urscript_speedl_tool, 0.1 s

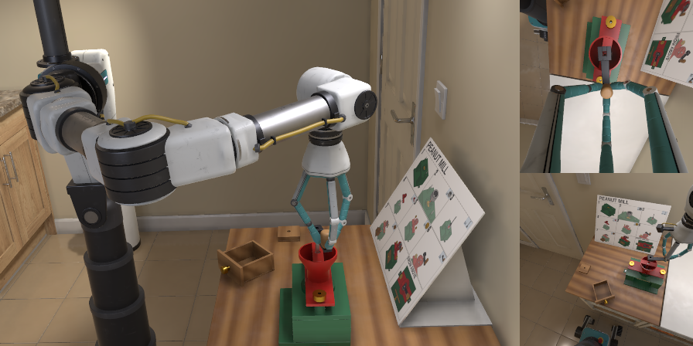R 95 549 933, 0 100 1, 93 1 -37, 16, tips 0 -15 198, 13 7 200, -12 7 199. Camera 779, -2 40 92, 100 6 0

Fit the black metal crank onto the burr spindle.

speedl(in_tool([0.000, 0.000, 0.000, 0.00, 0.00, 0.00]), a=5)
rq_move(226)
set_thumb([0.000, 0.000, 0.000])
set_index([0.000, 0.000, 0.000])
set_middle([0.000, 0.000, 0.000])
